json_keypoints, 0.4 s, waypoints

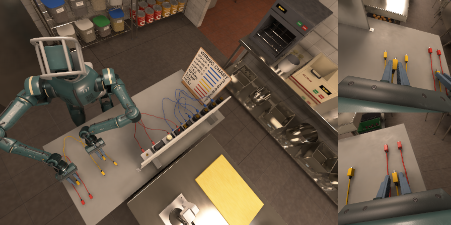R 614 -114 27, 66 31 -68, 43 -90 0, 24. L 513 75 100, 68 27 -69, 38 -93 0, 13. Base. Camera 735 240 1267, -34 28 -90, 28 94 19
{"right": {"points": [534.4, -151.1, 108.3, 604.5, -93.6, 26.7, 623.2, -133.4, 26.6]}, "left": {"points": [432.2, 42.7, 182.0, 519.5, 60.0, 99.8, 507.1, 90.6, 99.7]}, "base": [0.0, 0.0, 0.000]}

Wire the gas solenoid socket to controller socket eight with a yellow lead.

{"right": {"points": [535.6, -148.5, 95.6, 607.3, -92.1, 14.6, 625.4, -132.2, 14.7]}, "left": {"points": [431.1, 40.7, 181.3, 516.5, 65.4, 100.1, 508.7, 83.8, 100.0]}, "base": [-0.2, 0.2, 0.000]}
